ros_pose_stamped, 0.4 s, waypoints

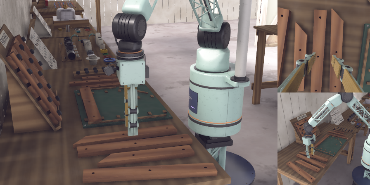R 608 622 77, 0 -1 -100, -8 -100 1, 62. Base. Camera 857 1799 613, -22 -92 -33, -97 23 -1
pose: {position: {x: 0.6081, y: 0.6225, z: 0.0774}, orientation: {x: 0.999, y: -0.038, z: 0.000, w: 0.006}}
gripper: {position: 0.0615}
base: {forward: 0.0000, left: 0.0000, turn_left: 0.000}

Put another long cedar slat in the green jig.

pose: {position: {x: 0.6042, y: 0.6424, z: 0.0598}, orientation: {x: 1.000, y: -0.004, z: -0.002, w: 0.001}}
